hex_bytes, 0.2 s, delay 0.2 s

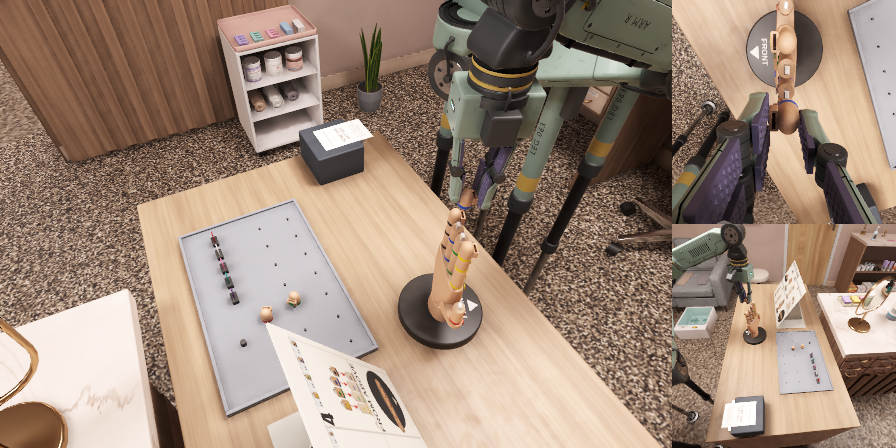R 157 382 406, -1 100 0, -100 -1 -1, 21. Base. Camera 658, -3 74 67, 100 3 0

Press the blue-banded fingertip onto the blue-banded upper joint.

7FD7FC865800800800FF3800800800
